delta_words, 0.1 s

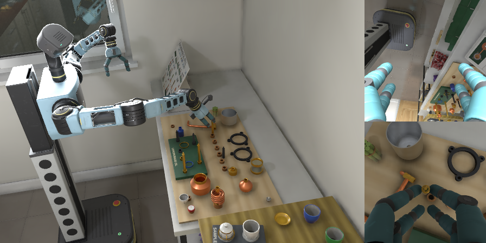R 55 1012 1436, 44 86 24, 47 0 -88, 9, tips 18 -12 131, 19 14 131, -19 11 131, -19 -9 131. L -421 852 1744, 13 94 -32, 93 0 38, 99, tips 19 58 131, 19 -57 131, -19 -57 131, -19 57 131. Base. Camera 1110, -4 57 82, 100 8 0

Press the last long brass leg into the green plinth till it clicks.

R right 0 close 1t500500499i500500499m500495500r500504500 L right 0 open 1t500500500i500500500m500500500r500500500
